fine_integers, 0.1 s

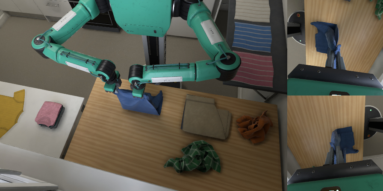R 509 -77 1088, -1 0 -100, -100 0 1, 7. L 514 72 1089, 0 1 -100, 100 0 0, 7. Base. Camera 916 263 1984, -40 -18 -90, -23 97 -9
50923,-7685,108810,22166,-22249,-103,722,51439,7195,108931,-22222,-22152,-166,724,0,0,0

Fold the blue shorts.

51174,-7636,108422,22192,-22255,-82,474,51647,7200,108595,-22217,-22189,-180,407,2,-5,1
